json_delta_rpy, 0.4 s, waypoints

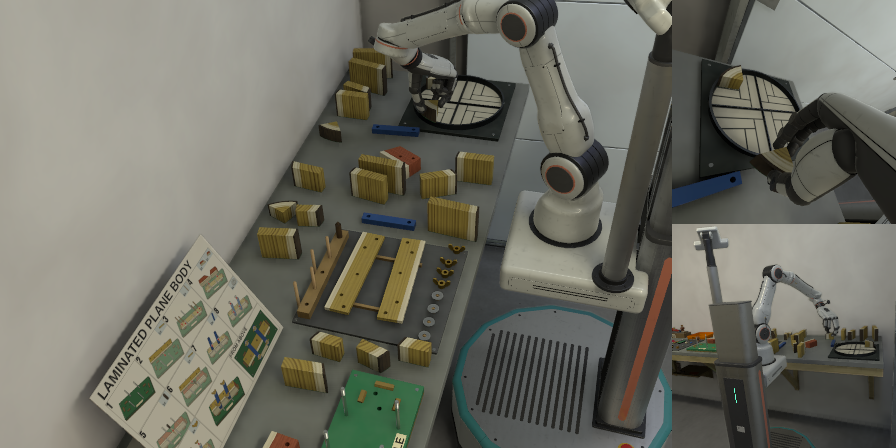R 476 -339 976, -1 1 -100, -61 -79 0, 33, tips 21 39 176, 34 93 178, 9 94 177, -14 60 80, -31 59 73. Base. Camera 51 1382 2164, 30 -67 -68, -94 -32 -9

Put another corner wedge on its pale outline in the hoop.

{"arm": {"position": {"x": 26.1, "y": -77.7, "z": -20.8}, "rotation": {"roll": -0.6, "pitch": 0.1, "yaw": -6.8}, "grip": 0.13, "thumb": {"thumb_x": 1.0, "thumb_y": 11.5, "thumb_z": -2.4}, "index": {"index_x": -1.1, "index_y": -6.1, "index_z": -1.7}, "middle": {"middle_x": 0.0, "middle_y": -3.8, "middle_z": -0.9}, "ring": {"ring_x": -0.1, "ring_y": 0.9, "ring_z": -0.8}, "little": {"little_x": 0.7, "little_y": -0.2, "little_z": 0.3}}, "base": {"forward": -0.1, "left": 0.1, "turn_left": 0.0}}
